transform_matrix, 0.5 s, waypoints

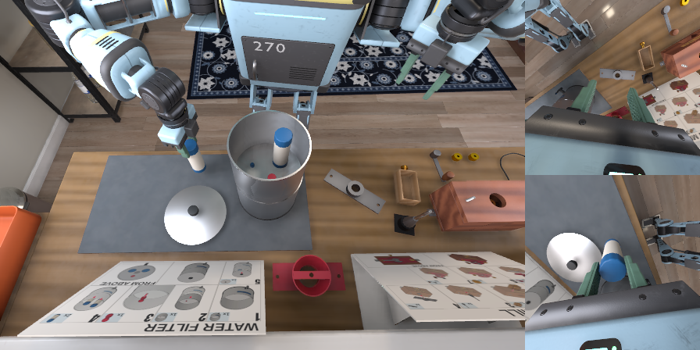R 403 -244 172, 1 0 -100, -99 13 -1, 43. L 295 295 366, 0 0 -100, 61 79 0, 56. Base. Camera 754 14 750, -45 -6 -89, -13 99 0
right matrix: -0.125 -0.992 0.007 0.403 -0.992 0.125 -0.001 -0.244 0.000 -0.007 -1.000 0.172; gripper: 0.043
left matrix: -0.791 0.612 -0.003 0.295 0.612 0.791 -0.001 0.295 0.002 -0.003 -1.000 0.366; gripper: 0.056
base: 0.000 0.000 0.000

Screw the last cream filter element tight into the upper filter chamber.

right matrix: 0.411 -0.912 0.002 0.408 -0.912 -0.411 0.003 -0.213 -0.002 -0.003 -1.000 0.331; gripper: 0.033
